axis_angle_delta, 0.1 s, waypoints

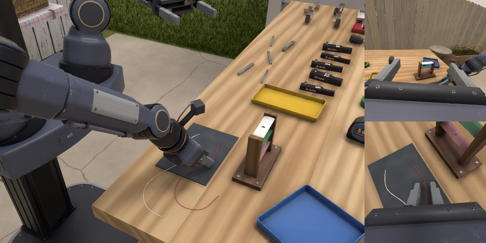R 501 21 823, 32 55 -77, 87 -49 1, 22. L 370 250 1081, 88 -46 -7, -46 -89 6, 110. Camera 735 -551 1392, -37 72 -60, 90 44 -2

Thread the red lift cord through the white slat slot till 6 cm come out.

right position: 0.0 0.0 -0.3; rotation: -0.70 -0.54 -0.48 0.1
left position: 0.0 -0.1 0.0; rotation: 0.29 -0.96 -0.05 0.1
